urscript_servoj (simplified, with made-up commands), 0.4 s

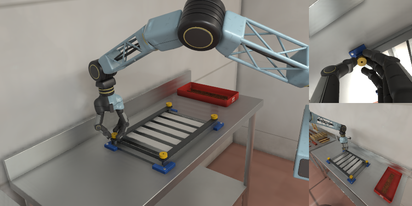R joints -33 59 -42 74 39 63 119, 859 136 66, -3 -2 -100, -68 -74 4, 22, tips 0 -20 175, 30 14 175, 0 26 179, -30 13 175. Torso joints 469. Camera 168 1003 665, 45 -80 -40, -88 -47 -5
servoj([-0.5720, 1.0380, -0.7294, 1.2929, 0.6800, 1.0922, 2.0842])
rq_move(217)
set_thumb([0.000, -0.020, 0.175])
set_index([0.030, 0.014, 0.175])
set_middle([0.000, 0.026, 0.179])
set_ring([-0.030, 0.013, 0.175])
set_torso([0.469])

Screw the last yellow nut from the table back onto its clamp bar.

servoj([-0.6105, 1.0862, -0.8457, 1.2839, 0.8066, 1.1599, 2.7584])
rq_move(242)
set_thumb([0.000, -0.010, 0.171])
set_middle([0.000, 0.010, 0.174])
set_ring([-0.030, 0.014, 0.175])
